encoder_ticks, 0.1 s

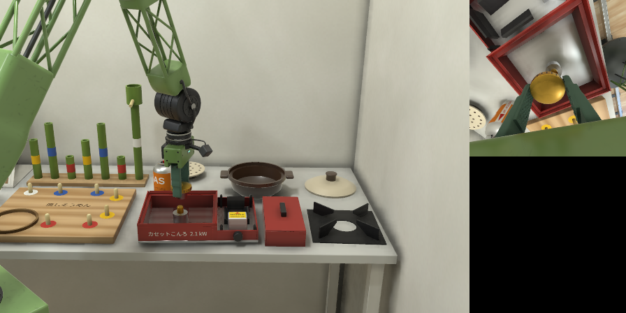R joints -3 30 129 0 21 64, 657 32 100, 1 0 -100, -87 -49 -1, 54. Torso joints 562. Base. Camera -173 -912 668, 69 63 -35, 67 -74 1
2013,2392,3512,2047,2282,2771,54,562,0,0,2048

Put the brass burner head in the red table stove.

2020,2396,3530,2047,2264,2774,44,562,0,0,2048
